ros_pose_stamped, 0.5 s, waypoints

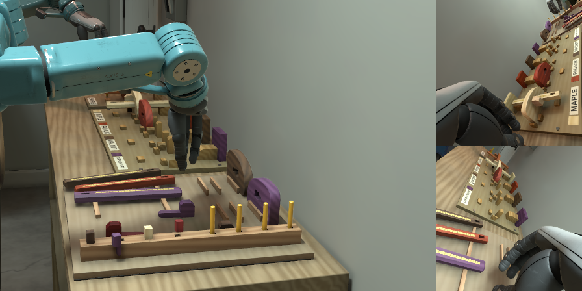R 239 -552 102, 4 2 -100, 86 52 4, 20, tips 15 30 124, 24 64 125, 6 64 125. L 598 180 144, 7 -25 -96, -25 93 -26, 5, tips 15 -37 124, 21 -56 125, 4 -57 125. Base. Camera -464 -1272 424, 71 65 -28, 69 -73 4
right_pose: {position: {x: 0.2391, y: -0.5515, z: 0.1021}, orientation: {x: 0.492, y: 0.871, z: 0.019, w: 0.010}}
right_gripper: {position: 0.0196}
right_thumb: {thumb_x: 0.0150, thumb_y: 0.0296, thumb_z: 0.1241}
right_index: {index_x: 0.0238, index_y: 0.0641, index_z: 0.1254}
right_middle: {middle_x: 0.0065, middle_y: 0.0643, middle_z: 0.1250}
left_pose: {position: {x: 0.5979, y: 0.1803, z: 0.1443}, orientation: {x: -0.128, y: 0.983, z: -0.132, w: 0.019}}
left_gripper: {position: 0.0050}
left_thumb: {thumb_x: 0.0150, thumb_y: -0.0367, thumb_z: 0.1242}
left_index: {index_x: 0.0209, index_y: -0.0562, index_z: 0.1250}
left_middle: {middle_x: 0.0042, middle_y: -0.0572, middle_z: 0.1254}
base: {forward: 0.0000, left: 0.0000, turn_left: 0.000}

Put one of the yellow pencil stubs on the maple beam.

right_pose: {position: {x: 0.1670, y: -0.6879, z: 0.0965}, orientation: {x: 0.539, y: 0.842, z: 0.014, w: 0.011}}
right_thumb: {thumb_x: 0.0151, thumb_y: 0.0300, thumb_z: 0.1243}
right_middle: {middle_x: 0.0065, middle_y: 0.0645, middle_z: 0.1251}
left_pose: {position: {x: 0.5979, y: 0.1802, z: 0.1442}, orientation: {x: -0.128, y: 0.983, z: -0.132, w: 0.018}}
left_gripper: {position: 0.0052}
left_thumb: {thumb_x: 0.0151, thumb_y: -0.0365, thumb_z: 0.1242}
left_index: {index_x: 0.0209, index_y: -0.0564, index_z: 0.1250}
left_middle: {middle_x: 0.0042, middle_y: -0.0572, middle_z: 0.1247}
